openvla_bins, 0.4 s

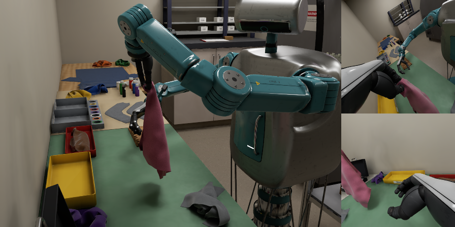R -94 62 1298, 30 78 -55, -93 11 -34, 39, tips 15 20 124, 21 74 126, 4 74 126. L -66 -84 994, 18 92 36, 27 30 -91, 0, tips 15 -43 122, 21 -54 125, 5 -52 124. Base. Camera 589, 0 -95 -31

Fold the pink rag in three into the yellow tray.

128 128 128 128 128 128 105 128 128 128 128 128 128 128 128 128 128 127 128 126 167 141 0 128 128 128 128 128 128 128 128 128 128 128 128
